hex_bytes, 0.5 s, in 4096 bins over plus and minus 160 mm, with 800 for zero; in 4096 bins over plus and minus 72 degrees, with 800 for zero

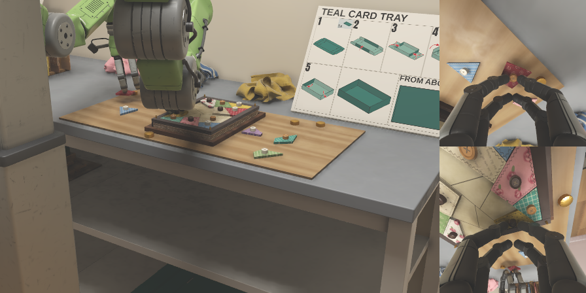R -115 418 1356, -21 94 28, -79 1 -62, 15, tips 18 -15 146, 18 16 146, -18 9 146, -18 -9 146. L -249 425 1553, 15 99 2, -15 0 99, 12, tips 18 14 147, 18 -13 146, -18 -7 146, -18 7 146. Base. Camera 476, 0 37 93, 100 0 0

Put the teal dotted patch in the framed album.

87F75F6FA863805909D528007EF80080080A80C8008607FF8007A27FF5B850472477B8044B8FFF800800800800800800800800800800800800800800800
